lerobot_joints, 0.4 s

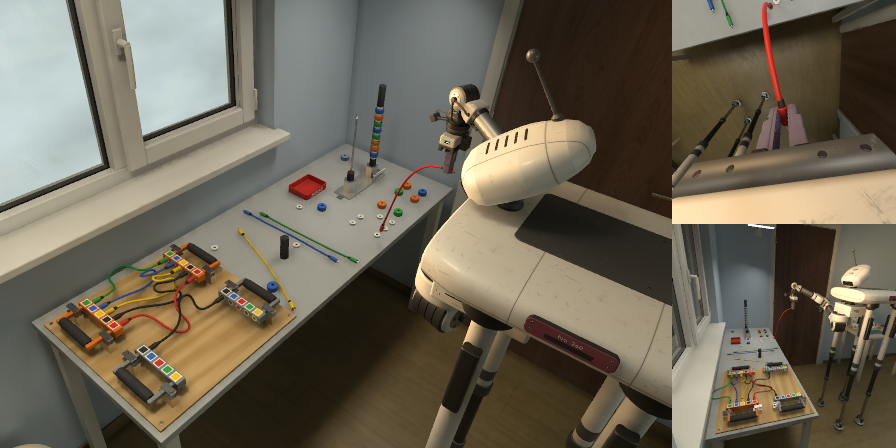R joints 106 108 -69 80 -75 113 -21, 469 -481 386, -1 1 -100, 0 -100 -1, 12. Torso joints 580. Base. Camera -6 845 1155, 44 -67 -60, -81 -59 7
{"j1.pos": 106.3, "j2.pos": 107.5, "j3.pos": -69.1, "j4.pos": 79.6, "j5.pos": -75.1, "j6.pos": 113.4, "j7.pos": -20.5, "grip.pos": 11, "t1.pos": 580.4, "forward.pos": 0.0, "left.pos": 0.0, "turn_left.pos": 0.0}

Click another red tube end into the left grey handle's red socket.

{"j1.pos": 106.3, "j2.pos": 107.5, "j3.pos": -69.2, "j4.pos": 79.4, "j5.pos": -75.1, "j6.pos": 113.4, "j7.pos": -20.6, "grip.pos": 0, "t1.pos": 580.4, "forward.pos": -12.2, "left.pos": 20.7, "turn_left.pos": 0.0}
